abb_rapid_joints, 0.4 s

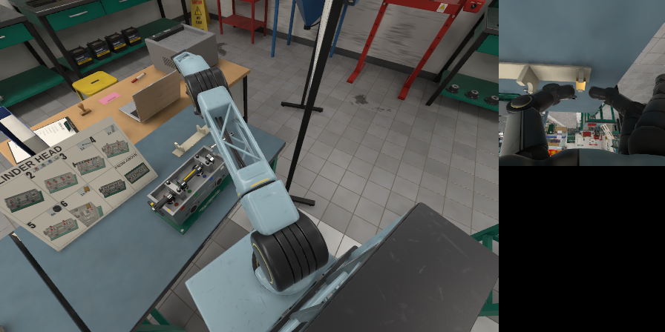R joints 11 70 -5 39 -10 96 61, 840 -238 50, -47 -14 -87, 29 -96 -1, 23, tips 0 -24 158, 30 125 157, 0 22 160, -30 125 157. Torso joints 477. Base. Camera 0 158 780, 48 -37 -79, -61 -79 0
MoveAbsJ [10.8,70.2,-4.7,39.4,-10.0,96.4,60.5], vmax, fine, tool0;
g_MoveTo 22.7;
Set_thumb [0.0,-24.2,158.1];
Set_index [30.3,124.5,156.8];
Set_middle [0.0,21.8,159.9];
Set_ring [-30.3,124.7,156.6];
Set_torso [476.6];
Set_base [0.0,0.0,0.0];

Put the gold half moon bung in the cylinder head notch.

MoveAbsJ [10.8,71.2,-4.7,39.5,-9.9,95.1,60.8], vmax, fine, tool0;
Set_thumb [0.0,-23.5,158.2];
Set_index [30.3,124.6,156.7];
Set_middle [0.0,21.9,159.9];
Set_ring [-30.3,125.1,156.6];
